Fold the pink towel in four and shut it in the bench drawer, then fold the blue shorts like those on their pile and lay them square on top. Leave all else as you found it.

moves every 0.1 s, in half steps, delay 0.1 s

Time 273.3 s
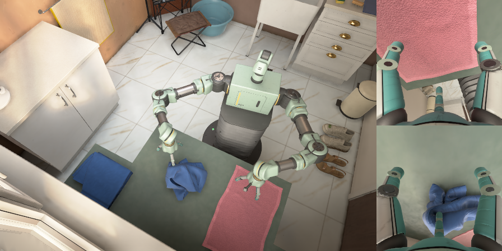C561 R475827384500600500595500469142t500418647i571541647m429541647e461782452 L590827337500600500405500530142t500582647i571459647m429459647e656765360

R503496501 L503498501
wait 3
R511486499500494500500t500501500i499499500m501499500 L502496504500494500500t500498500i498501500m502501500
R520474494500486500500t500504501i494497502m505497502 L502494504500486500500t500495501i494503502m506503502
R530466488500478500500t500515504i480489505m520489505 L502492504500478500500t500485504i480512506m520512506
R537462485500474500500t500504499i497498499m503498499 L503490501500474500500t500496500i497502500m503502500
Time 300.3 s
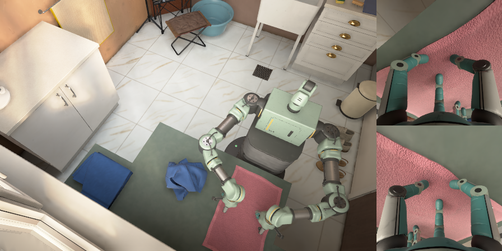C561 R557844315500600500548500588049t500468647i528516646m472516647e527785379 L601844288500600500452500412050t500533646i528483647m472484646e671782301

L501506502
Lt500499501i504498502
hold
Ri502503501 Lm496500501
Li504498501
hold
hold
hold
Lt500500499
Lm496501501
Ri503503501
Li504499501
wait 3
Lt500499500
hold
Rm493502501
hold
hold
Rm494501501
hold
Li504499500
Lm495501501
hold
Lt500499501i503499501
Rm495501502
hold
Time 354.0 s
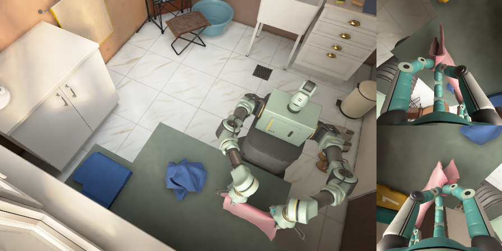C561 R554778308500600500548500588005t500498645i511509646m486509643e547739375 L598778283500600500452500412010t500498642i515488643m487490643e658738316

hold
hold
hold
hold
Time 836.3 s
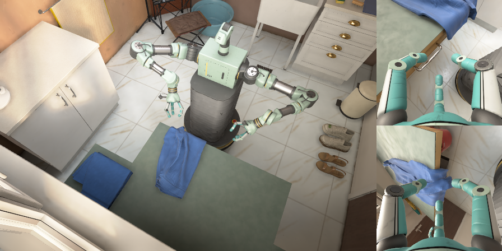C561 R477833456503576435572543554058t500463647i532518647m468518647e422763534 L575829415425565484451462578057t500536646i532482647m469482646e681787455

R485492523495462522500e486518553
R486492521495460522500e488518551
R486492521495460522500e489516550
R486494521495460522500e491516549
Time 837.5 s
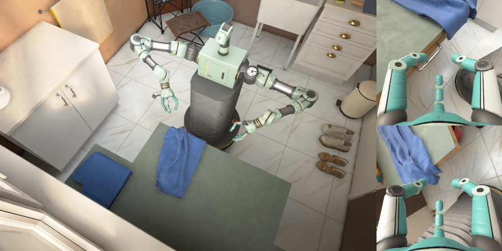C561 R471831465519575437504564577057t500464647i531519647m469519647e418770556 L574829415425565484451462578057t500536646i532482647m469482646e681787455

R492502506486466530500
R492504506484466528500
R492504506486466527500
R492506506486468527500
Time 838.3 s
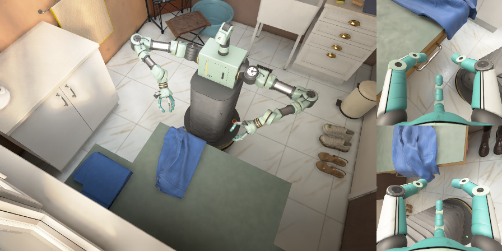C561 R468833466520571432457569559057t500464647i531519647m469519647e417776562 L574829415425565484451462578057t500536646i532482647m469482646e681787455

R494510505486470524500e498522517
R494512505486470524500
R493512504486472524500
R494512502486472524500
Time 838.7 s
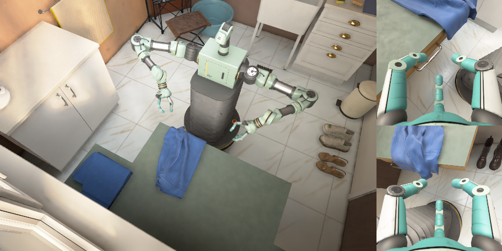C561 R467835466522568430438565545057t500464647i531519647m469519647e417779565 L574829415425565484451462578057t500536646i532482647m469482646e681787455

R495512504488474523500e501516507
R497512503488474523500e499518508
R497512503488474523500
R496514501489474522500
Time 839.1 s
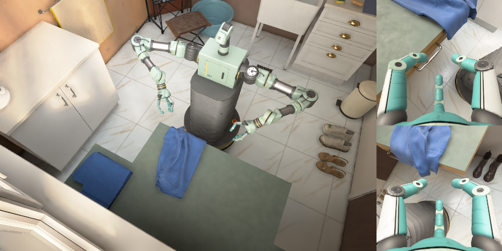C561 R467837466523567429426560532057t500464647i531519647m469519647e417780566 L574829415425565484451462578057t500536646i532482647m469482646e681787455

R496512501488476520500e501518504
R496514501490478519500
R498512501490478519500
R497512500491480518500
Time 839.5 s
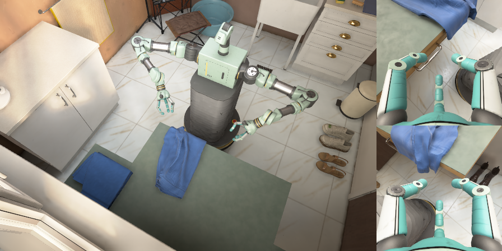C561 R466839466525565428416552517057t500464647i531519647m469519647e417783568 L574829415425565484451462578057t500536646i532482647m469482646e681787455

R499510498491480518500
R499512498491482515500
R500510500491482515500e499508498
R498510501493486513500e498510501
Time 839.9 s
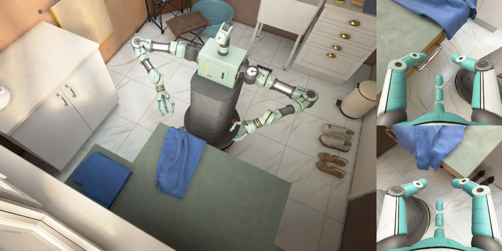C561 R466842466527564428410544505057t500464647i531519647m469519647e417784567 L574829415425565484451462578057t500536646i532482647m469482646e681787455

R498504501495490509500e500510500
hold
hold
R501498502
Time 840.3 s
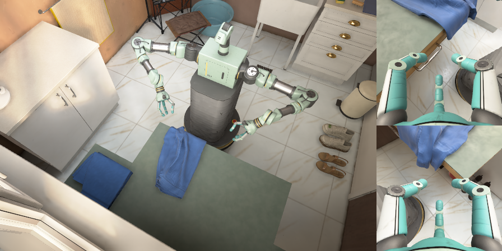C561 R465843466528563428408539498057t500464647i531519647m469519647e417785568 L574829415425565484451462578057t500536646i532482647m469482646e681787455

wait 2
L489492496500504500500i499500499
L478488492500506497500
L466482487500508497500
L459480482500508497500
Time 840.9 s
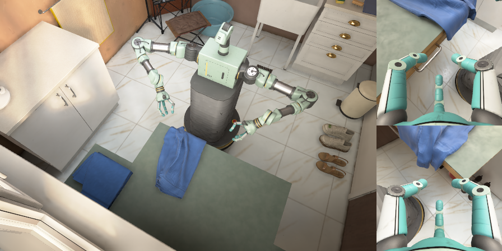C561 R465843466528563428408538498057t500464647i531519647m469519647e417785568 L572828414425565486452462579056t500536646i531482646m469482646e679788452

L452478480500510497500t500496499i495503499m505503499
L450478479499512496500t500499500i500500501m501501500
L444478479499512496500t500496499i495503499m505503499
L441478478499512496500t500500501i501499501m499500501
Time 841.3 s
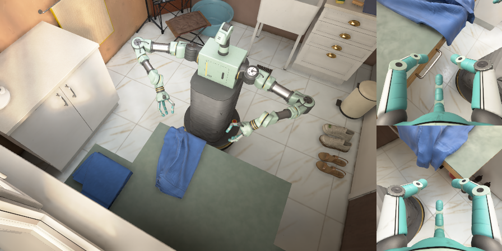C561 R465843466528563428408538498057t500464647i531519647m469519647e417785568 L566825411426566490455462581051t500534646i528483646m471483646e674790445

L435478478501512494500e434506432
L434480479501514494500i501500501m499500501e427502433
L430484480501514494500i501500500m499499500e427498436
L428488478501516494500t500499500m501500500
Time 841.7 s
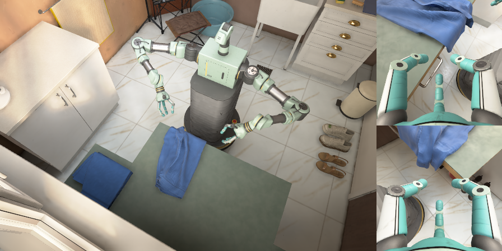C561 R465843466528563428408538498057t500464647i531519647m469519647e417785568 L555822407428569496461464584052t500534647i529483647m471483647e661792432

L427492480499514496500m500500499
L425494481499514496500i498501500m502501500
L425496484499512496500i499500500m501500500
L423496485499512496500t500499500
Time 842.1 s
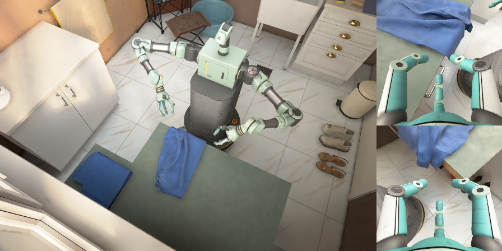C561 R465843466528563428408538498057t500464647i531519647m469519647e417785568 L543821403429571502467465587050t500533647i528484647m472484646e649792423

L423500485499512496500
L423500488499512496500i499501500m501501500
L424500489499512498500t500499500m500501500
L424500489499512498500
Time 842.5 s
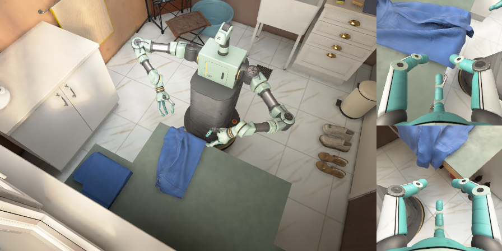C561 R465843466528563428408538498057t500464647i531519647m469519647e417785568 L532821401431572506472465589049t500532647i528484647m472484647e639792418

L428502491499510498500t500499500m501500500
L431504492499510496500m501500500
L435506493499510496500
L437506495500510497500i499500500
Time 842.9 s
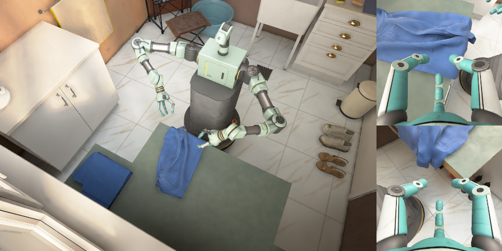C561 R465843466528563428408538498057t500464647i531519647m469519647e417785568 L520822400433573510477466591047t500531647i527484646m473484646e626791414

L441508497499510498500t500496499i495503499m505503499
L446506497499508498500t500499500i499500500m500501500
L452508498499506498500
L460506499499506498500
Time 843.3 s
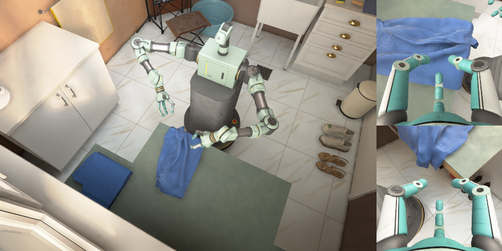C561 R465843466528563428408538498057t500464647i531519647m469519647e417785568 L510824399435575514481466592042t500529646i525486646m475486646e615791412

L473504501
Lm500499500
hold
hold
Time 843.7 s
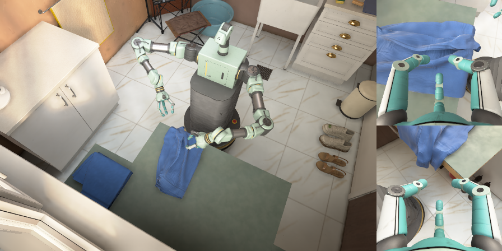C561 R465843466528563428408539498057t500464647i531519647m469519647e417785568 L504825399436575515484467593044t500530646i526485646m474485646e609791411

L503498500
hold
L498498501
L490500503
L481500508
L475504510
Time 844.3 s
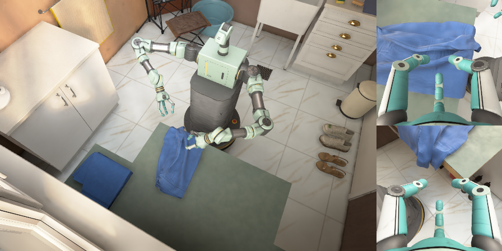C561 R465843466528563428408538498057t500464647i531519647m469519647e417785568 L504825399436575515484467593044t500530646i526485646m474485646e607791411

L470506511
L469508510500502500500
L469510510
L469512510
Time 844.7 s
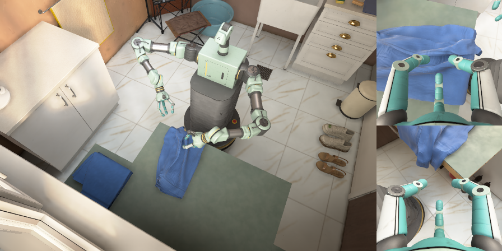C561 R465843466528563428408539498057t500464647i531519647m469519647e417785568 L499826400436575516484467593045t500530646i526485646m474485646e604792411

L470516511t500501500i501500500m499500500
L472518510
L475522510
L478524508500502500500
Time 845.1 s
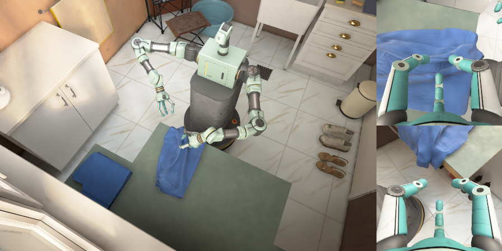C561 R465843466528563428408539498057t500464647i531519647m469519647e417785568 L494829401436575516484467593046t500531647i526485646m473485646e598794411

L481528508
L485534504
L487532506
L487524506
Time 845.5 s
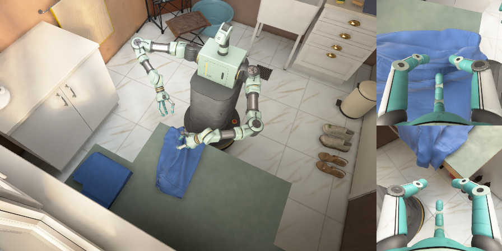C561 R465843466528563428408539498057t500464647i531519647m469519647e417785568 L490833402437575517485467593046t500531647i527485646m473485646e596796412

L484514505
L481506508
L476502509
L476498509
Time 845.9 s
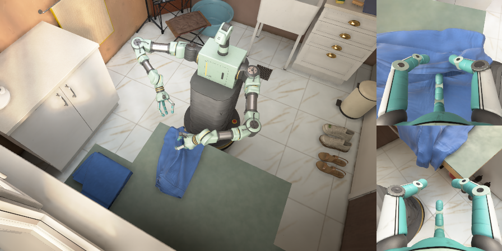C561 R465843466528563428408539498057t500464647i531519647m469519647e417785568 L487837403437575517485467593046t500531647i527485646m473485646e593798412

L481496508
L488496504
hold
hold
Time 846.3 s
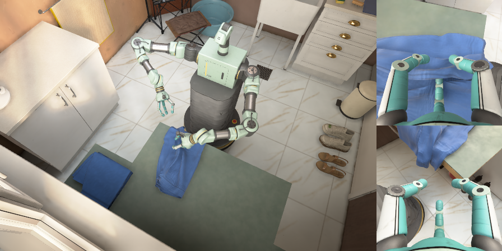C561 R465843466528563428408539498057t500464647i531519647m469519647e417785568 L484837404437576517485467593046t500531647i527485646m473485646e589798413

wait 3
L504498502m501500501
L506498501
hold
L504496499
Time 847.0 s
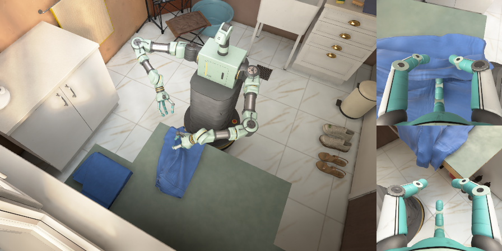C561 R465843466528563428408539498057t500464647i531519647m469519647e417785568 L484837404437575517485467593046t500531647i527485646m473485647e589798413

hold
hold
Lt500495500i496502500m506503499
hold
Lt500495500i496502500m506503499
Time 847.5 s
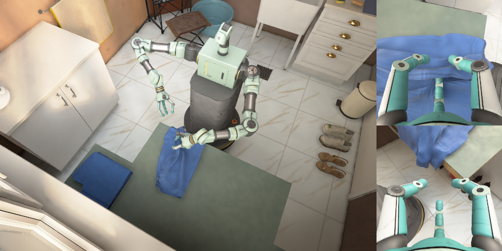C561 R465843466528563428408539498057t500464647i531519647m469519647e417785568 L484837404437575517485467593041t500529647i525486646m476486647e590798412

Lt500495500i496502500m505503500
Lt500495500i496502500
Lt500495500i496502500m504503500
Lt500495500i496502500m505503500
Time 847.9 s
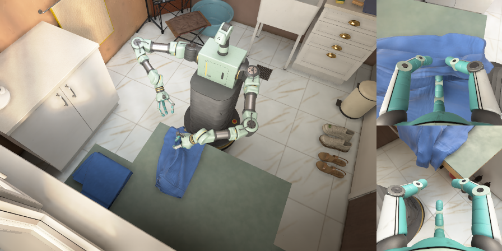C561 R465843466528563428408539498057t500464647i531519647m469519647e417785568 L484837404437575517485467593028t500522647i520488646m482489647e589798412

Lt500495500i496503500m505503500
Lt500495500i496503500m505503500
Lt500495500i496503500m505503500
Lt500495500i496502500m505503499
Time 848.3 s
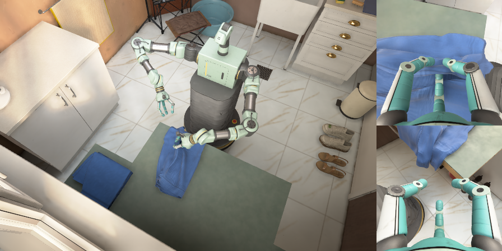C561 R465843466528563428408539498057t500464647i531519647m469519647e417785568 L484837404437575517485467593018t500516647i516491647m486492647e589798412

Lt500495500i496502500m505503499
Lt500495500i496502500m505503500
Lt500495500i496503500m505503500
Lt500495500i495503500m505503500
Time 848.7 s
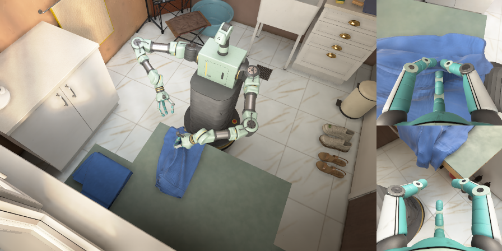C561 R465843466528563428408539498057t500464647i531519647m469519647e417785568 L484837404437575517485467593008t500511647i512493647m491495647e589798412

Lt500494500i495503500m506504499
Lt500493499i494503499m507505498
Lt500496499i493503499m504503498
Lt500497498i493503499
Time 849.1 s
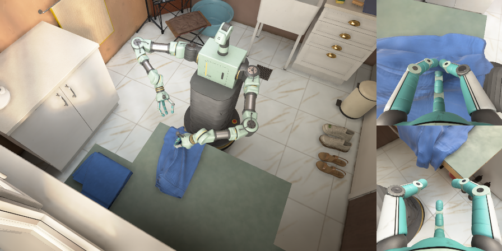C561 R465843466528563428408539498057t500464647i531519647m469519647e417785568 L484837404437575517485467593003t500508649i509496648m492494650e589798412

Li493504499
Lt500495498i495502498m506505497
Lt500485492i483509488m520512487
Lt500475484i471515475m533519474
Lt500468477i464519464m540524462
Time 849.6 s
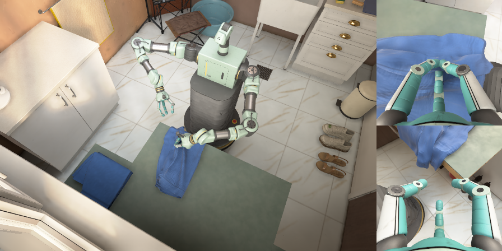C561 R465843466528563428408539498057t500464647i531519647m469519647e417785568 L484837404437575517485467593000t500506647i506498647m492493649e589798412

Lm539524462
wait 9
L503490500497500500500
L504480499496498498500
L506470498493498495500
L505464496492496494500
L502458496489498493500
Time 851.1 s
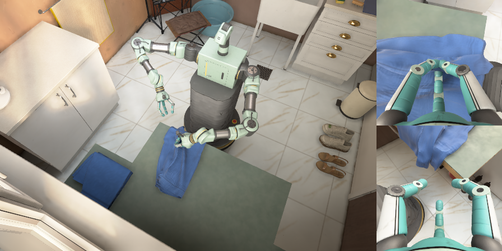C561 R465843466528563428408539498057t500464647i531519647m469519647e417785568 L484835404437576515484469594000t500506647i506498647m492493649e590796412

L500456497488498492500
L499454496487498490500
L499452496488496489500
L496450495490496490500
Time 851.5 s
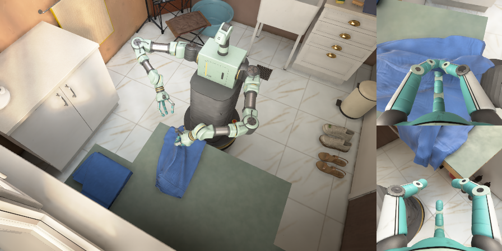C561 R465843466528563428408539498057t500464647i531519647m469519647e417785568 L484829403441580509482475595000t500506647i506498647m492493649e588789412

L495450497490496490500
L492452496490496490500
L487454497490498490500
L486458499491498492500
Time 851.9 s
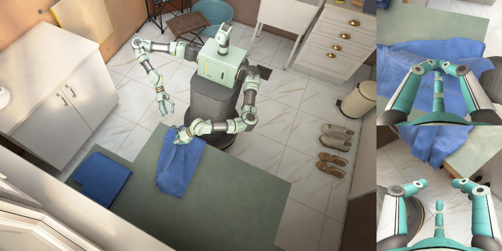C561 R465843466528563428408539498057t500464647i531519647m469519647e417785568 L483821401446584503478483596000t500506647i506498647m492493649e583779414

L484460500491498492500
L484464500492498494500
L487470500493498495500
L493480501
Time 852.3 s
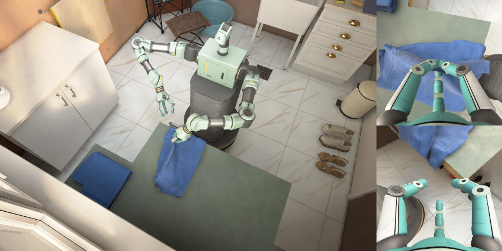C561 R465843466528563428408539498057t500464647i531519647m469519647e417785568 L480815401449586498476488596000t500506647i506498647m492493649e578774416

hold
hold
hold
hold
L501496502
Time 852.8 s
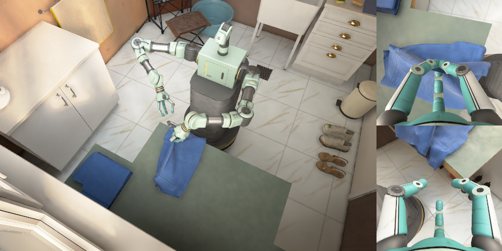C561 R465843466528563428408539498057t500464647i531519647m469519647e417785568 L479814401450587497476489596000t500506647i506498647m492493649e577773416

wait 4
L495504504499500498500
L488510507497500497500
L478518511496498495500
L473524511495498494500
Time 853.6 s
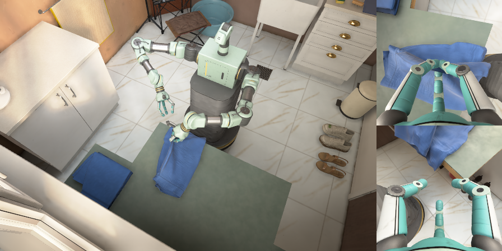C561 R465843466528563428408539498057t500464647i531519647m469519647e417785568 L477815401451587496476491597000t500506647i506498647m492493649e575773417

L469530512495498494500
L470534514494498492500
L469536515494498492500
L469538515492498494500
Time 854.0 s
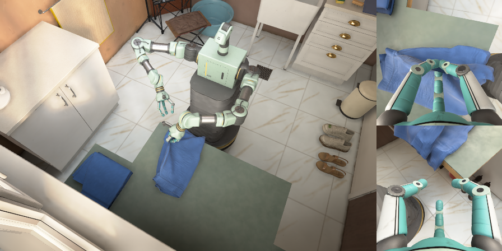C561 R465843466528563428408539498057t500464647i531519647m469519647e417785568 L473820403455589493474494596000t500506647i506498647m492493649e570774418

L470542517
L471544516496500495500
L473544514496500495500
L476544515
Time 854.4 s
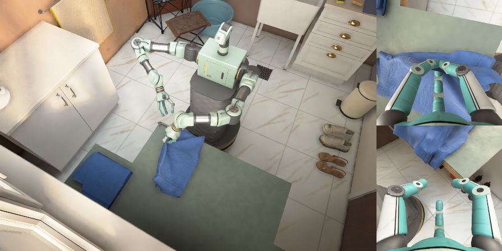C561 R465843466528563428408539498057t500464647i531519647m469519647e417785568 L467828405458590491474498596000t500506647i506498647m492493649e562777422

L479542512496498495500
L482538512
L485534510
L489530509499500498500
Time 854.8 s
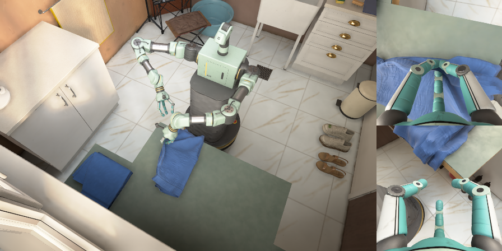C561 R465843466528563428408539498057t500464647i531519647m469519647e417785568 L463835407460591489473500596000t500506647i506498647m492493649e557780424

L494520505499500498500
hold
hold
L503498503
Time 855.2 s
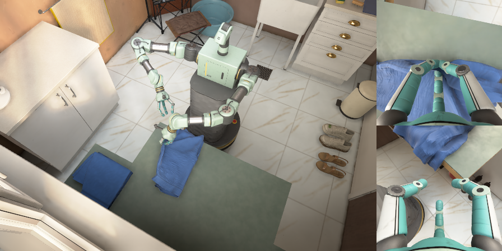C561 R465843466528563428408539498057t500464647i531519647m469519647e417785568 L462838407461591488473501596000t500506647i506498647m492493649e555782424

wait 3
Lt500471479i466518467m538524464
L503494500t500479486i475513479m529519476
L504494499t500500496i496501494m506506492
Lt500502499i501498499m501503497
L506494501t500511500i509493500m493498498
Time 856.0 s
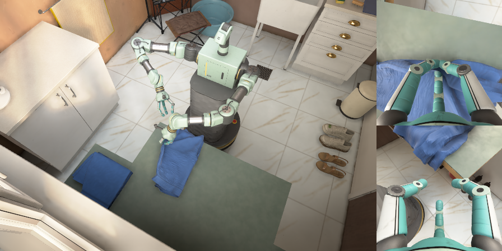C561 R465843466528563428408539498057t500464647i531519647m469519647e417785568 L462838407461591488473501596002t500508646i507498646m491493647e555782424

L506494501t500508501i507493501m496500499
L507492499t500514500i513490500m489495499
Lt500503500i504497500m496498500
L507494499t500509500i508495500m491495500
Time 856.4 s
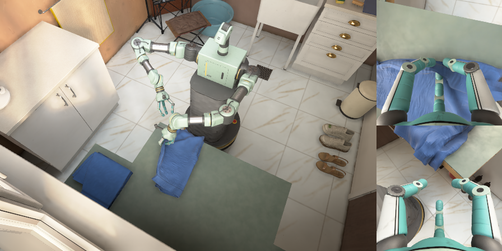C561 R465843466528563428408539498057t500464647i531519647m469519647e417785568 L463837407461591488473501596025t500521646i517489646m483490646e556781424

L506494501t500512500i510495500m489494500
L498494504m490494500
L489492509t500502500i503499500m498498500
L480492514t500503500i504498500m497498500
